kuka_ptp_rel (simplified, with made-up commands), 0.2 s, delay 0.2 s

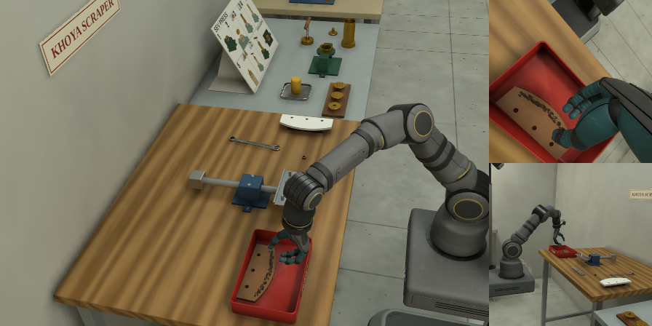R joints 3 35 59 80 -37 77 -123, 474 258 100, 71 1 -71, -71 0 -71, 26, tips 12 20 104, 18 58 105, 4 58 105. Torso joints 462. Base. Camera 272 1031 1023, 25 -73 -63, -96 -28 -6

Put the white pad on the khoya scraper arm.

PTP_REL {A1 6.63, A2 -5.75, A3 -0.86, A4 2.22, A5 4.24, A6 -0.65, A7 6.02}
GRIP(62.7)
SET_thumb({thumb_x -0.1, thumb_y -11.1, thumb_z 0.1})
SET_index({index_x 0.0, index_y 11.5, index_z 0.1})
SET_middle({middle_x 0.0, middle_y 11.0, middle_z 0.1})
